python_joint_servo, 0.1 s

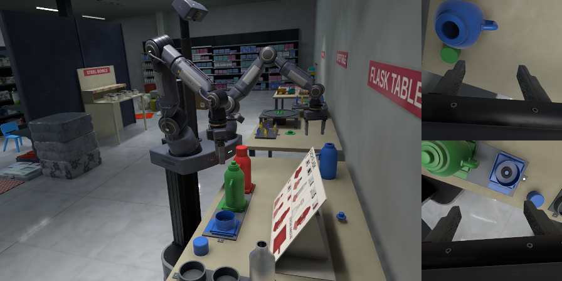R joints -24 13 -25 117 -18 52 -40, 376 -237 300, 0 1 -100, 77 -63 -1, 90. L joints 22 31 -2 88 -21 56 -60, 469 422 244, -1 0 -100, -73 -68 1, 74. Torso joints 584. Base. Camera 1062 -987 690, -67 68 -30, 73 68 -6
right.servo_j([-0.414, 0.236, -0.440, 2.036, -0.307, 0.912, -0.706])
right.gripper.move(0.090)
left.servo_j([0.391, 0.534, -0.039, 1.527, -0.366, 0.971, -1.055])
left.gripper.move(0.074)
torso.move(0.584)
base.move(0.000, 0.000, 0.000)

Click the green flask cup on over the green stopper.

right.servo_j([-0.304, 0.233, -0.463, 1.957, -0.298, 0.944, -0.898])
left.servo_j([0.471, 0.637, -0.045, 1.370, -0.340, 0.990, -1.122])
